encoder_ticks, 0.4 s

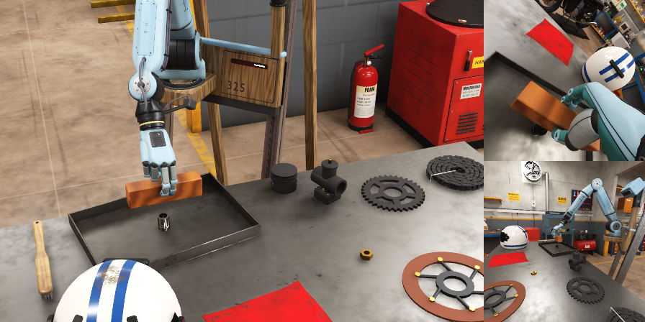R joints -24 25 -2 120 -85 -13 64, 722 194 133, 5 -5 -100, 69 72 0, 34, tips 15 22 124, 24 71 125, 6 71 125, -10 42 56, -22 42 51. Torso joints 678. Camera 1825 952 998, -77 -38 -52, -44 90 -1
1779,2330,2021,3417,1075,1905,2773,34,15,22,124,24,71,125,6,71,125,-10,42,56,-22,42,51,678

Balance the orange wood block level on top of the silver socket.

1788,2338,2016,3418,1098,1905,2746,19,18,52,114,22,55,121,6,57,120,-11,42,56,-21,41,51,678
